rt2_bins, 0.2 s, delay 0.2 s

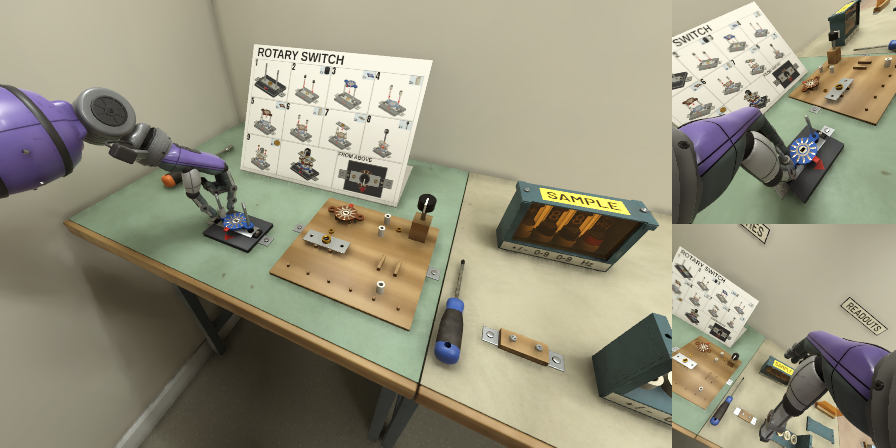R 415 -64 425, 0 0 -100, 100 0 0, 96, tips 15 -12 123, 21 106 124, 4 106 125, -13 107 122. L 481 426 43, -7 -15 -99, -90 43 0, 10, tips 15 -30 124, 15 -65 126, 6 -45 71, -10 -40 65. Base. Head 25 42. Camera 181 35 394, 67 31 -67, 42 -91 0

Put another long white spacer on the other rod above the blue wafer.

0 128 128 128 128 128 128 0 128 128 128 128 128 128 128 128 128 128 128 128 128 128 144 128 128 128 229 128 128 128 128 128 128 128 129 128 128 128 128 128 128 128 128 128
